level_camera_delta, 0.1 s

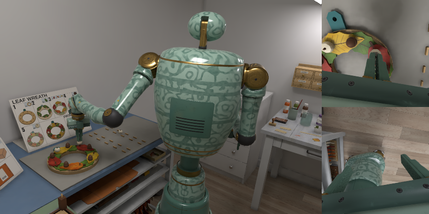R 467 741 1420, 0 100 0, 97 0 -26, 110. L -407 646 1237, 0 100 0, 88 0 48, 4. Base. Camera 1530, 2 33 94, 100 -6 0

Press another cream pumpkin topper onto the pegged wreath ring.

R500500500 L500500500500500500497 B500500500
